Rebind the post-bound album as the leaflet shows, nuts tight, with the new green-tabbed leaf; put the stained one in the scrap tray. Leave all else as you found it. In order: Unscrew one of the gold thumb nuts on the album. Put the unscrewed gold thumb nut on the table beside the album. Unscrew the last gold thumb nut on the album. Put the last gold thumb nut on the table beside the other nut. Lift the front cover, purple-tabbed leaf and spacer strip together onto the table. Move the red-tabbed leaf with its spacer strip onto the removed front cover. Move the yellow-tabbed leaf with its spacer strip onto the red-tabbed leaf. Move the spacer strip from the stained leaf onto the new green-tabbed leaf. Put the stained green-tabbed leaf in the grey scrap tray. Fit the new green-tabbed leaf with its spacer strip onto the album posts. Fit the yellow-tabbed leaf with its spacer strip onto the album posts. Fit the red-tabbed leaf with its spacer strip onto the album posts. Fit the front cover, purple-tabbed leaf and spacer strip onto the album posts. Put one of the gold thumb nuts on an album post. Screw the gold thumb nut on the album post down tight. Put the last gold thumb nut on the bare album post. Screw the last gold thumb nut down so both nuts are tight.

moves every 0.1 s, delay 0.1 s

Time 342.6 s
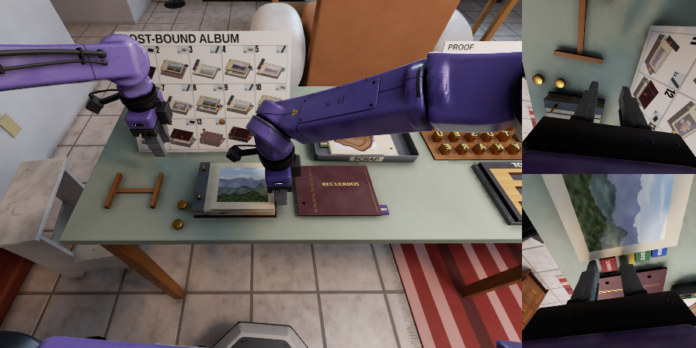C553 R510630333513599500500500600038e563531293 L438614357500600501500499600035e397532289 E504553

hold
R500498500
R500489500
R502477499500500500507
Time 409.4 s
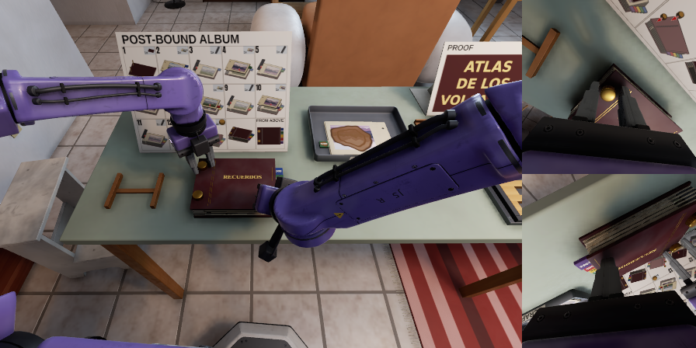C553 R501623328478576561405468505000e566518281 L461624351500600500580500561033e400545299 E504553

L500500500500421500500e516476495
L500500500500421500500
L500500500500422500500
L500500501500422500500e522475494
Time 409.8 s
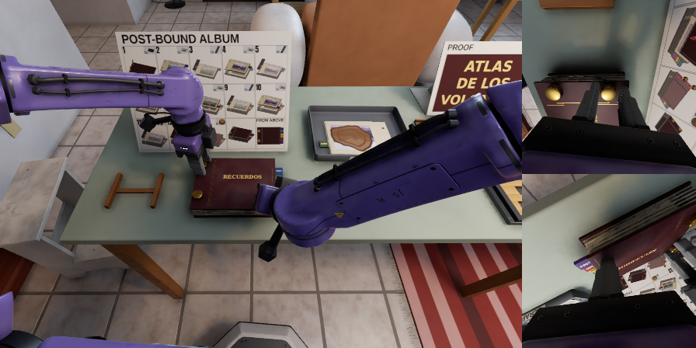C553 R501623328478576561405468505000e566518281 L462624350500600500510500600033e404537298 E504553

L500500501500422500500
L499500501500421500500
L499500501500421499500e528476492
L500500501500421499500
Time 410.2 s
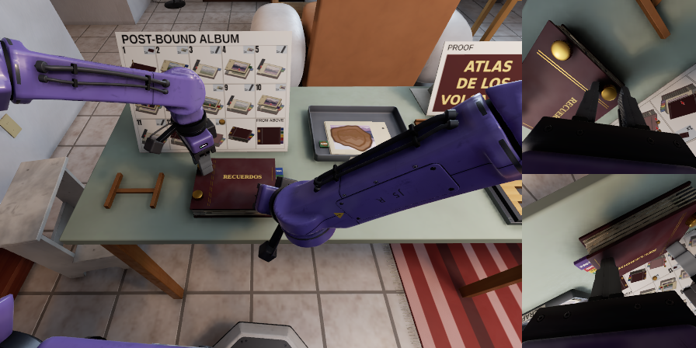C553 R501623328478576561405468505000e566518281 L461624350500600500434500576033e411530296 E504553

L500500501500421499500
L500500501500421500500e534480492
L500500501500422500500
L500500501500422500500
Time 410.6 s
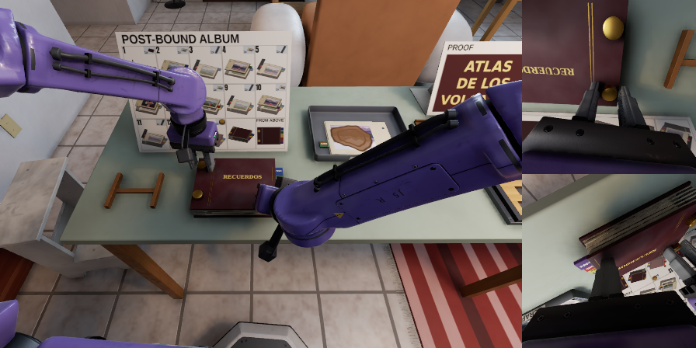C553 R501623328478576561405468505000e566518281 L461625350500600500400500503033e421523293 E504553

L500500501500422500500
L499500501500421500500
L500500501500421500500e538491490
L500500501500421499500
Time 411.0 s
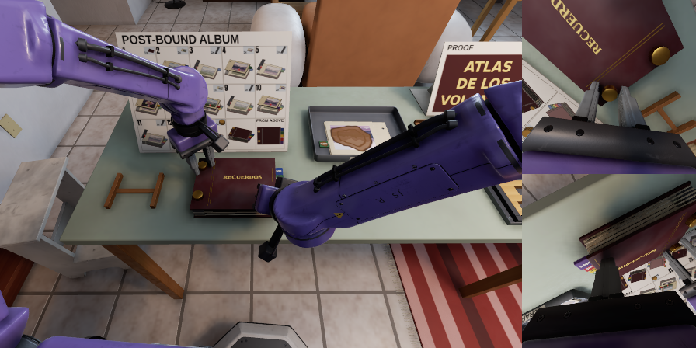C553 R501623328478576561405468505000e566518281 L461625350500600500429500430033e433518291 E504553

L500500501500424499500
L499500501500437500500
L499500500500454500500
L499500500500473500500
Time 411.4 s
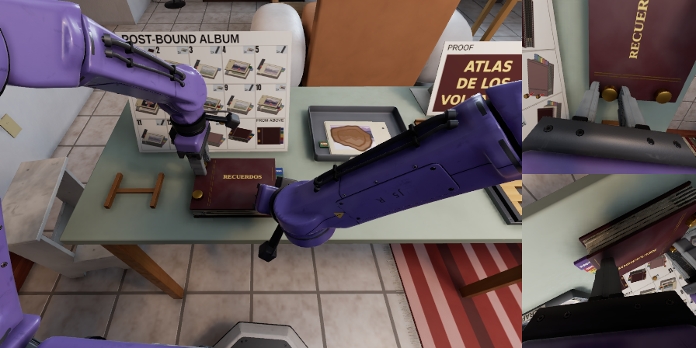C553 R501623328478576561405468505000e566518281 L461624350500600500497500400033e443516288 E504553

L500500500500486500500
L500500500
L500500500500498500480
hold
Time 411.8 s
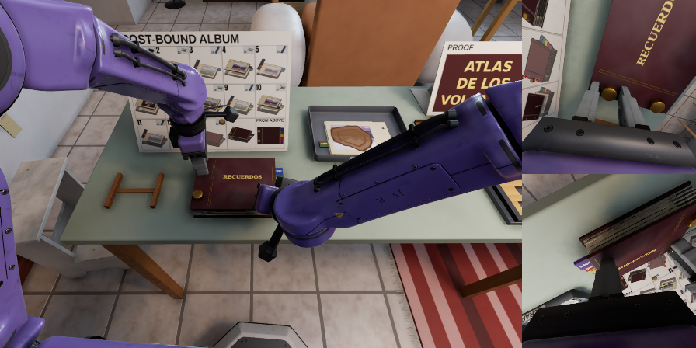C553 R501623328478576561405468505000e566518281 L461624350500600500514500401032e447516287 E504553

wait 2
L500501501500502500500
L500501501500508500500
L500501501500518500500
L500501501500537500500
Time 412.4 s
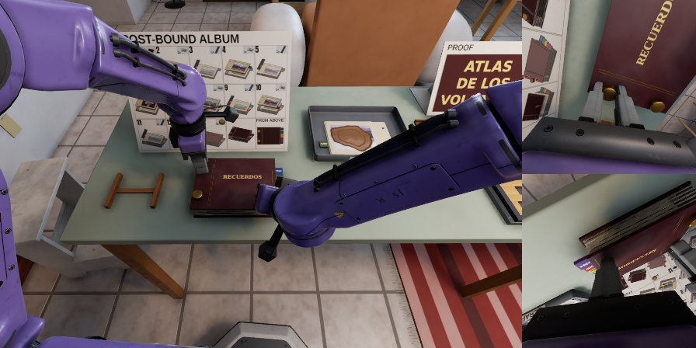C553 R501623328478576561405468505000e566518281 L461624350500600500513500401023e447516287 E504553

L500501500500555500500e472502506
L500501500500568500500
L500501500500574500500
L500501500500577500500e459509510
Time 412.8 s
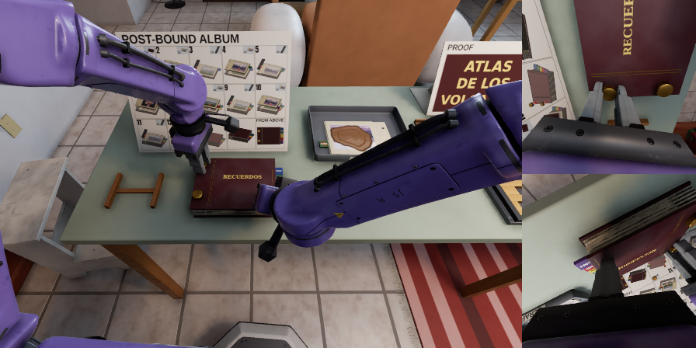C553 R501623328478576561405468505000e566518281 L461624350500600500467500406023e441516288 E504553

L500501500500578500500
L500501500500578500500
L500501500499578500500
L500501500499578500500e460519511
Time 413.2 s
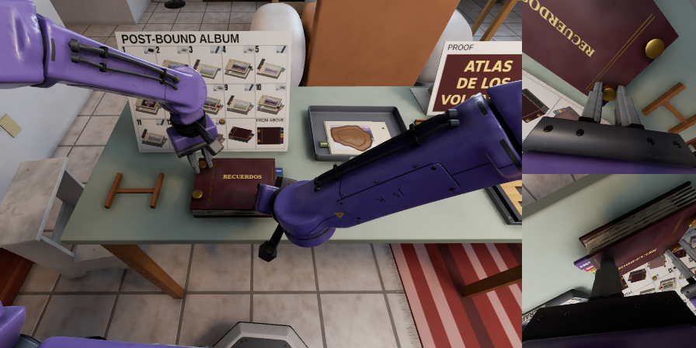C553 R501623328478576561405468505000e567518281 L461624350500600501409500458023e429519291 E504553

L500501500499579500500
L500501500499579500500
L500501500499579500500e465525509
L500501500500578500500
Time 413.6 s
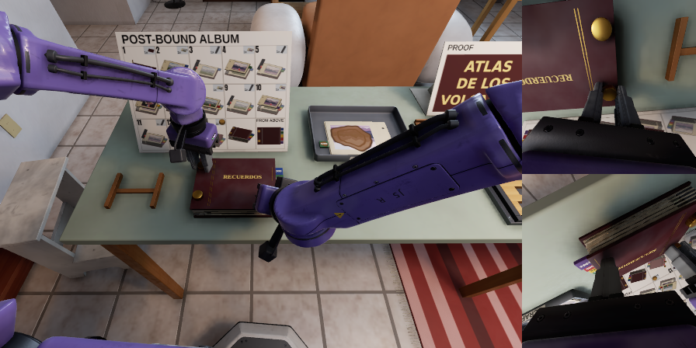C553 R501623328478576561405468505000e567518281 L461624350500600500407500537023e418525294 E504553

L500501500500578500500
L500501501500578500500e472527507
L500501501500578500500
L500501501500578500500
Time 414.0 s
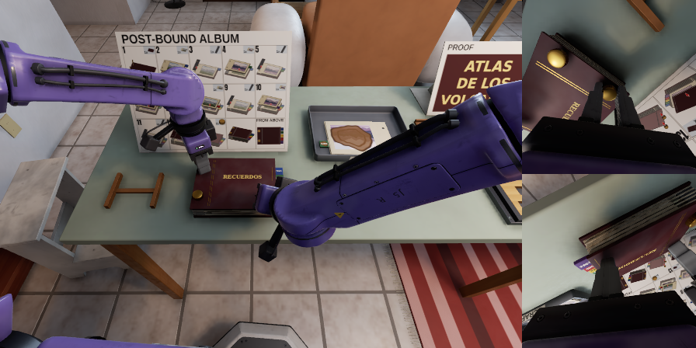C553 R501623328478576561405468505000e567518281 L461624350500600500464500593023e409532296 E504553

L500501501500578500500e479527506
L500501501500579500500
L500501501500579500500
L500501501500579500500e485526504
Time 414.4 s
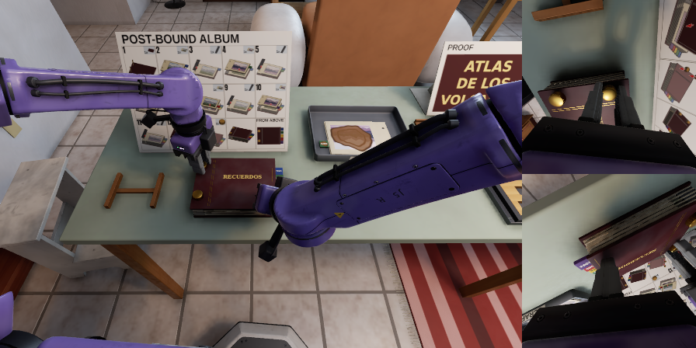C553 R501623328478576561405468505000e567518281 L461624350500600500543500591023e402540298 E504553

L500501501500578500500
L500501501500578500500
L500501501500578500500e489523503
L500501501500579500500
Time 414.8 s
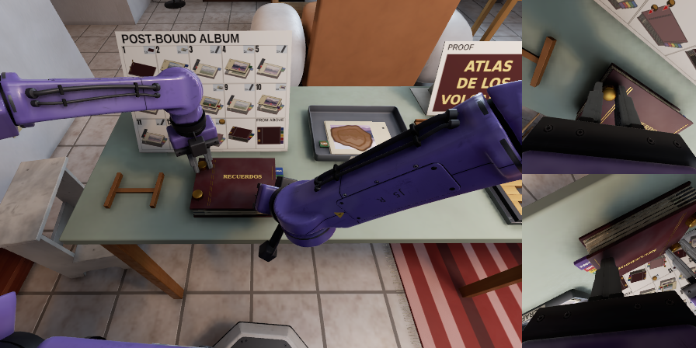C553 R501623328478576561405468505000e567518281 L461624350500600500595500531023e398547299 E504553

L500501501500575500500
L500500501500556500500
L500500501500534500500
hold
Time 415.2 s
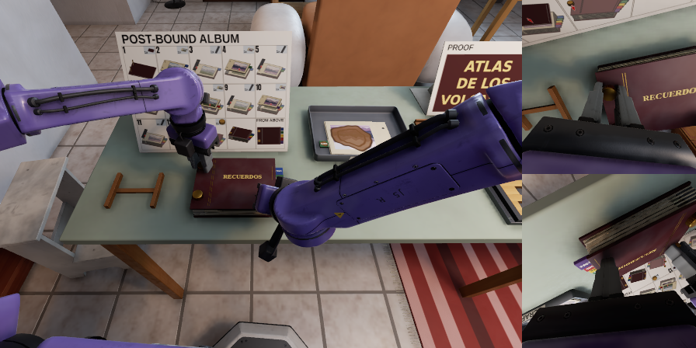C553 R501623328478576561405468505000e567518281 L461624350500600500590500456023e396553300 E504553

hold
hold
hold
L500500501500500500514
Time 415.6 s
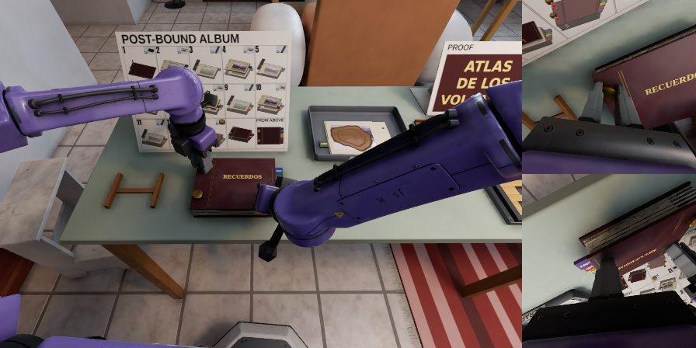C553 R501623328478576561405468505000e567518281 L461624350500600500583500444023e396553300 E504553

L500500501500500500510
L500501500
L500501500
L500501500500496500500e499503500
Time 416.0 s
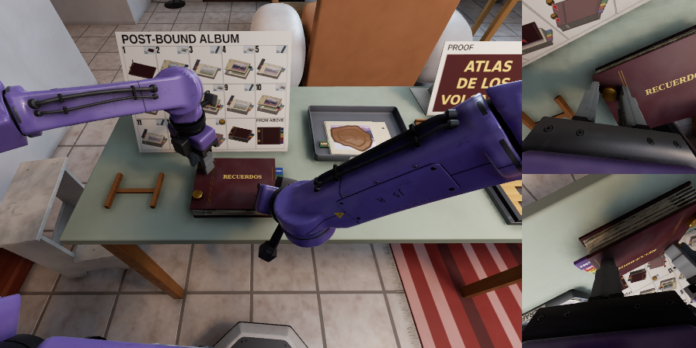C553 R501623328478576561405468505000e567518281 L461624350500600500583500444033e396553300 E504553

L500500500500477500500e501498500
L500500500500455500500
L500500500500436500500
L500500500500427500500e508480498
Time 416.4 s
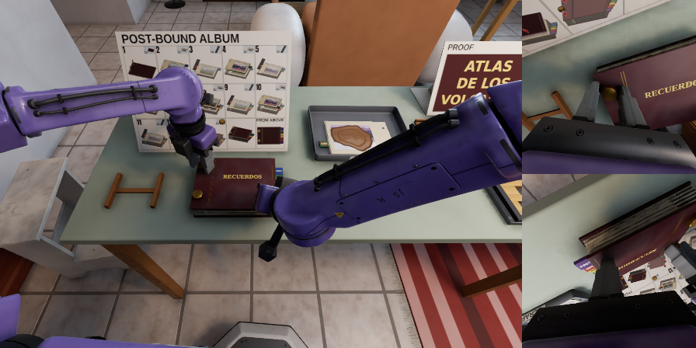C553 R501623328478576561405468505000e567518281 L461624350500600500591500459033e396553300 E504553

L500500501500423500500
L500500501500422500500
L500500501500421500500e512478497
L500500501499421500500
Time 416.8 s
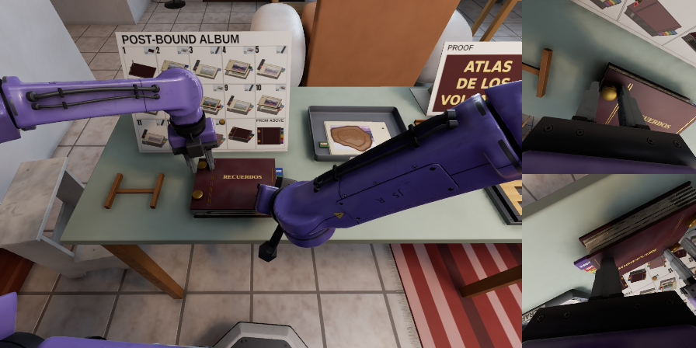C553 R501623328478576561405468505000e566518281 L461625350500600500594500534033e398547299 E504553

L500500501499421500500
L500500501500421500500e516476495
L500500501500421500500
L500500500500422500500
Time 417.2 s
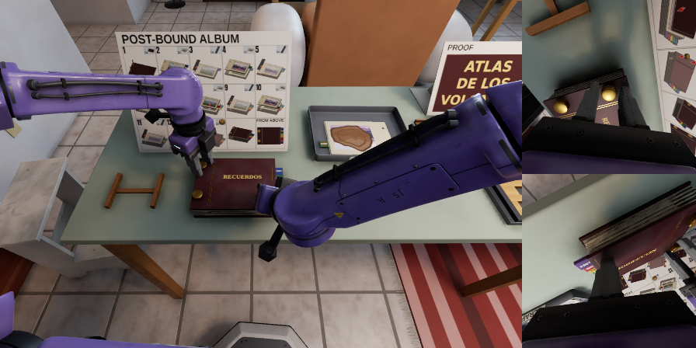C553 R501623328478576561405468505000e566518281 L461625350500600500540500592033e403540298 E504553

L500500500500422500500e521475494
L500500501500422500500
L499500501500421500500
L499500501500421500500e528476492
